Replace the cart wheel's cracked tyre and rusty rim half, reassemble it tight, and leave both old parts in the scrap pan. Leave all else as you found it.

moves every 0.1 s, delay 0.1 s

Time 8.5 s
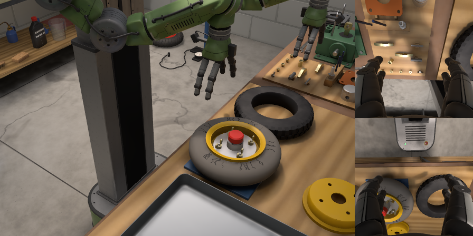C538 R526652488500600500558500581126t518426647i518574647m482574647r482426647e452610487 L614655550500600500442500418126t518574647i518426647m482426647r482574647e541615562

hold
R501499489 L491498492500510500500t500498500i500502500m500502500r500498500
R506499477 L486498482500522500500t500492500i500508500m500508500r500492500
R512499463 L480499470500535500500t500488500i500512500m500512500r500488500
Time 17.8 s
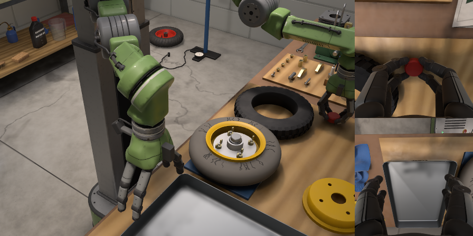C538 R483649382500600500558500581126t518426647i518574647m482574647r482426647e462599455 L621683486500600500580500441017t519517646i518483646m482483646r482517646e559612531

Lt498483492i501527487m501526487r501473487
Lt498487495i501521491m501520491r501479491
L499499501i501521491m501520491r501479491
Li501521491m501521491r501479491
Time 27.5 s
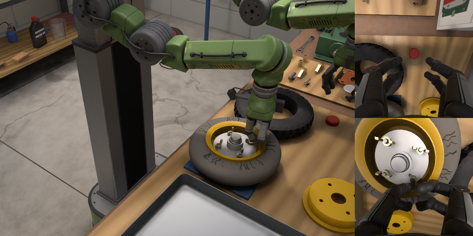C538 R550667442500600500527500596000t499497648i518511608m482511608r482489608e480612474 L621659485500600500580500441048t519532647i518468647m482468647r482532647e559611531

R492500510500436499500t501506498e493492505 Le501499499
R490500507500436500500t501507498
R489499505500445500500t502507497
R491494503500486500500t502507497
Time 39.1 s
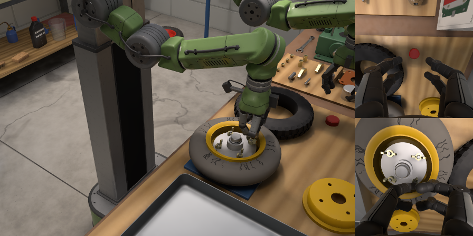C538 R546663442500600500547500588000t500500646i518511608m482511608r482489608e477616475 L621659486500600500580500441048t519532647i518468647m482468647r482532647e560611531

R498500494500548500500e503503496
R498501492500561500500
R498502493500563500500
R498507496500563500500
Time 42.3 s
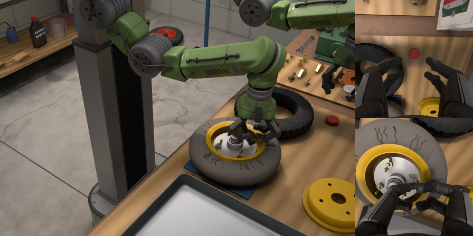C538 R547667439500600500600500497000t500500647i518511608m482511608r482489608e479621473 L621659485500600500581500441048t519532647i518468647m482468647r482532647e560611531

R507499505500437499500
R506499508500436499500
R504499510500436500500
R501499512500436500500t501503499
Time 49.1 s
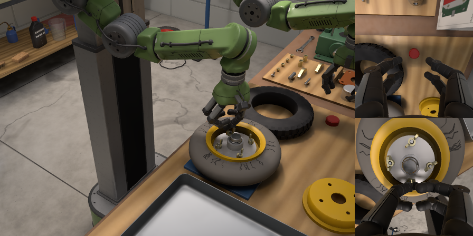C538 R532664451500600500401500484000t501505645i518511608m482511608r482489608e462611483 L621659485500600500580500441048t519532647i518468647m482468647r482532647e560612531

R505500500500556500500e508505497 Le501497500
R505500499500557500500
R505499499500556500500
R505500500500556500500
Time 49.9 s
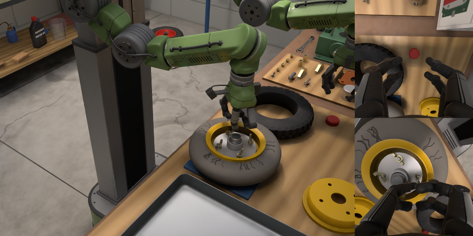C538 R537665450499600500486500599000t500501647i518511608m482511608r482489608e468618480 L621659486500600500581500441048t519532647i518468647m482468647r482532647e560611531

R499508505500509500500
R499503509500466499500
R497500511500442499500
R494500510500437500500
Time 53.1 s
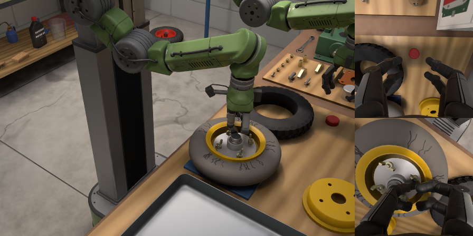C538 R537668451500600500503500600000t500500646i518511608m482511608r482489608e468622480 L621659485500600500580500441048t519532647i518468647m482468647r482532647e560612531

R494499510500436500500
R492500508500436500500
R490500505500436500500t501504499
R488500503500436500500t501505499
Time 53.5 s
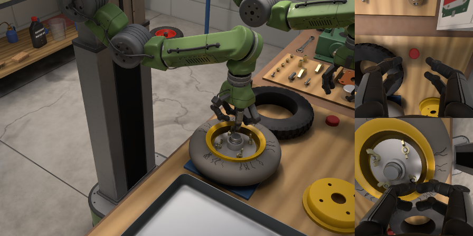C538 R536667454500600500425500566000t499496648i518511608m482511608r482489608e465619482 L621659486500600500581500441048t519532647i518468647m482468647r482532647e560612531

R488500500500436500500t501506498
R489501497500436500500t501507498
R490501493500437500500t501508497e495487501 Le501498499
R492501491500437500500t502508497
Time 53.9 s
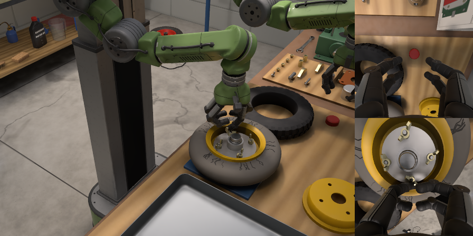C538 R532667454500600500402500482000t499497648i518511608m482511608r482489608e461615484 L621659486500600500581500441048t519532647i518468647m482468647r482532647e560612531

R495499490500445500500t502508497
R497493493500486500500
R499488496500531500500
R502488497499558500500
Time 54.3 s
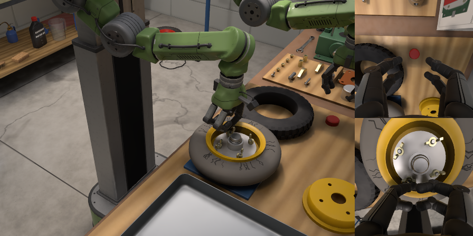C538 R531666452500600500420500441000t500503646i518511608m482511608r482489608e461611483 L621659486500600500581500441048t519532647i518468647m482468647r482532647e560611531

R505494499500564500500t500499500
R507497500500564500500t499496502
R508499500500563501500t499495502
R508499499500563501500
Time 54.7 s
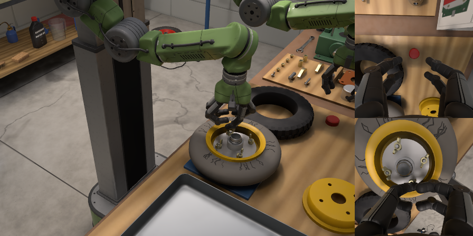C538 R533664451500600500403500525000t501503646i518511608m482511608r482489608e463614482 L621659485500600500580500441048t519532647i518468647m482468647r482532647e560611531

R507500499500564500500
R507500499500564500500
R506502499500564500500
R504507499500564501500
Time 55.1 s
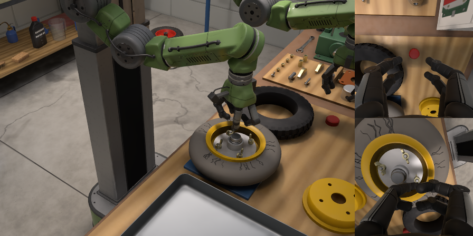C538 R536664450500600500459500591000t500500647i518511608m482511608r482489608e467618481 L621659486500600500580500441048t519532647i518468647m482468647r482532647e560611531

R501512501500555500500
R499509505500514500500
R498503509500468500500
R497500510500442500500
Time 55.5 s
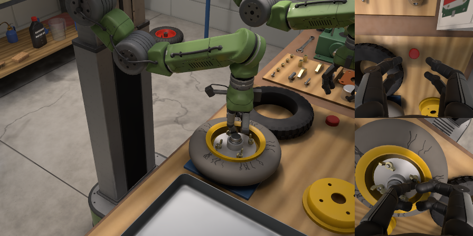C538 R537668451500600500503500600000t500500647i518511608m482511608r482489608e468623480 L621659485500600500580500441048t519532647i518468647m482468647r482532647e560611531

R494500510500436499500e492489504 Le501498499
R491500508500436499500
R489500506500436500500t501504499
R489500503500436500500t501505498
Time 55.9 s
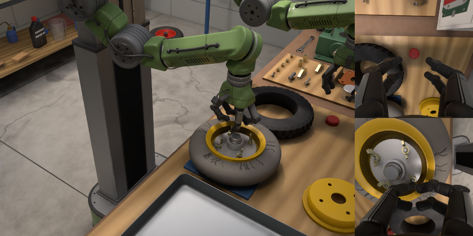C538 R536667454500600500425500566000t499496648i518511608m482511608r482489608e465619482 L621659486500600500581500441048t519532647i518468647m482468647r482532647e560611531

R488500500500436500500t501506498
R489500496500436500500t501507497
R490501493500437500500t502508497
R492500491500437500500
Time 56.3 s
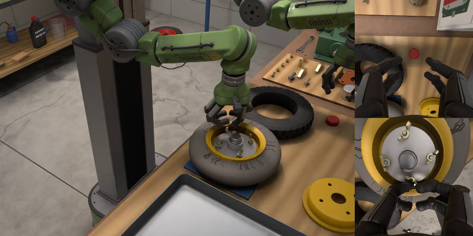C538 R532667454500600500402500482000t499497648i518511608m482511608r482489608e461615484 L621659486500600500581500441048t519532647i518468647m482468647r482532647e560611531

R495499490500445500500t502508497
R497493493500486500500
R499488496499531500500
R503489497499558500500
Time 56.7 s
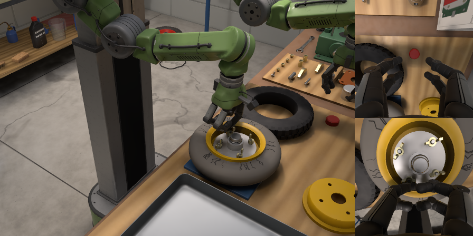C538 R531666451500600501419500441000t501503645i518511608m482511608r482489608e461612483 L621659486500600500581500441048t519532647i518468647m482468647r482532647e560611531

R506494499500564500500t500499501
R507497499500564500500t499496502
R507499500500563500500t499495502
R507499500500563501500
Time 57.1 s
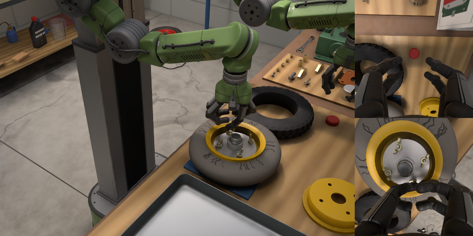C538 R533664451500600500403500525000t501503646i518511608m482511608r482489608e463615482 L621659485500600500580500441048t519532647i518468647m482468647r482532647e560611531

R507500500500564501500
R507500499500564500500
R506502499500564500500
R504507499500564500500
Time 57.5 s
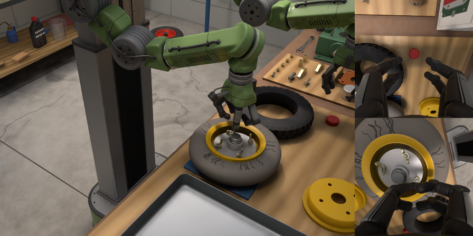C538 R536664450500600500459500591000t500500647i518511608m482511608r482489608e467619481 L621659486500600500580500441048t519532647i518468647m482468647r482532647e560611531

R501512500500555500500
R499509505500514500500
R499503509500468500500
R497500511500442500500e494489504 Le501499499
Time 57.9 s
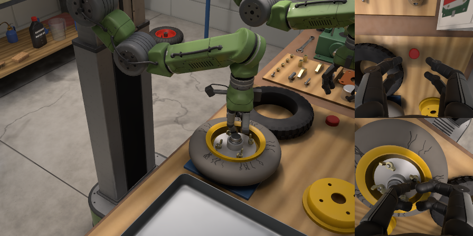C538 R537667451500600500503500600000t500500647i518511608m482511608r482489608e468624480 L621659485500600500580500441048t519532647i518468647m482468647r482532647e560611531

R494500510500436500500
R491500508500436500500t500503499
R490500505501436499500
R488500502501436500500t501505498
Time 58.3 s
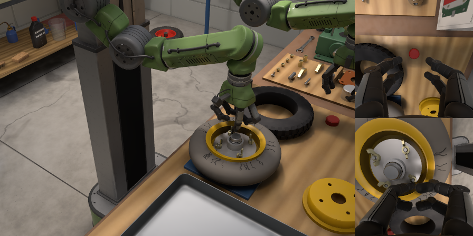C538 R536667454500600500425500566000t499496648i518511608m482511608r482489608e465620482 L621659486500600500580500441048t519532647i518468647m482468647r482532647e560611531

R488500500500437500500t501506498
R489501497500437500500t501507498
R490500494500436500500t501508497
R492500491500436500500
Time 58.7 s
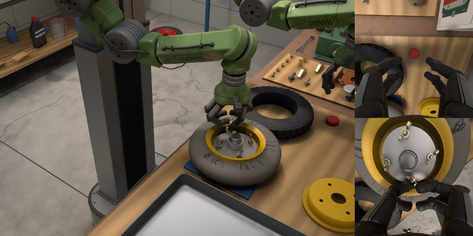C538 R532667454500600501402500482000t499497648i518511608m482511608r482489608e462616483 L621659486500600500581500441048t519532647i518468647m482468647r482532647e560611531

R494499490500445499500t502507497
R497493492500486499500t502507498
R499488496499532500500
R503488498499558500500
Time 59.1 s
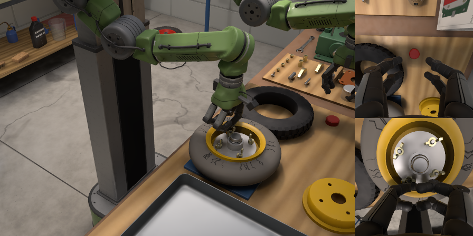C538 R531666451500600501420500440000t500503646i518511608m482511608r482489608e461613483 L621659486500600500581500441048t519532647i518468647m482468647r482532647e560611531

R506494499500564500500t501500500
R507498499500564501500t499496501
R507499499500559501500t499495501
R504499500500539500500t499496501
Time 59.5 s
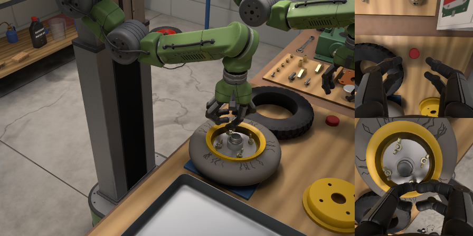C538 R533664451500600500403500524000t501503646i518511608m482511608r482489608e464616482 L621659485500600500580500441048t519532647i518468647m482468647r482532647e560611531

hold
R499499501500503500500
hold
hold
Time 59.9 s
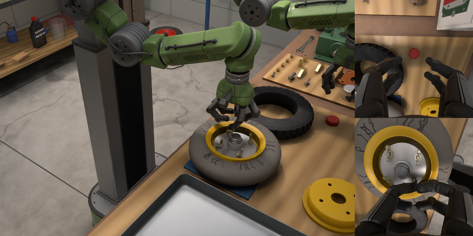C538 R534663451500600500412500547000t500500646i518511608m482511608r482489608e465617482 L621659486500600500580500441048t519532647i518468647m482468647r482532647e560611531

R502500500500524500500
R505500499500549500500
R507501499500562500500
R507502499500564500500
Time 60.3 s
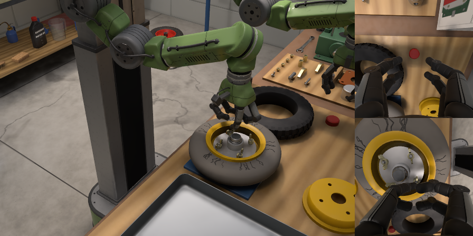C538 R536663450500600500439500580000t500500646i518511608m482511608r482489608e466619481 L621659486500600500581500441048t519532647i518468647m482468647r482532647e560611531

R504507499500564500500
R501511501500556500500
R499509505500514500500
R499503509500468500500
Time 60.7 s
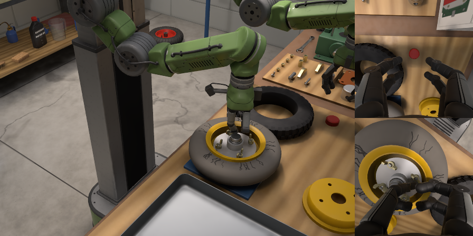C538 R537667450500600500515500599000t500500646i518511608m482511608r482489608e469624480 L621659486500600500580500441048t519532647i518468647m482468647r482532647e560611531

R497500510500442500500
R494500510500437500500
R491500508500436500500
R490500506500436500500t501504499
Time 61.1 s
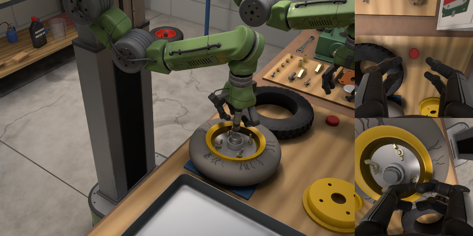C538 R536667454500600500442500581000t500497648i518511608m482511608r482489608e467622481 L621659485500600500581500441048t519532647i518468647m482468647r482532647e560611531

R488500503501436500500t501505499
R488500500501436500500e490488503 Le500499499
R488501496500436500500t501507498e492488502
R490501494500436499500e494488501 Le501497499
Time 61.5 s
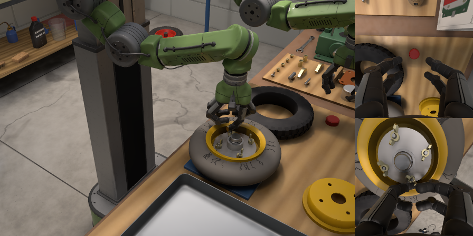C538 R533667455500600500400500505000t499497648i518511608m482511608r482489608e463618483 L621659486500600500581500441048t519532647i518468647m482468647r482532647e560611531

R492501491500436499500t501508497
R495500490500445500500t502507497
R497493492499486500500
R499487495499532500500t502506498
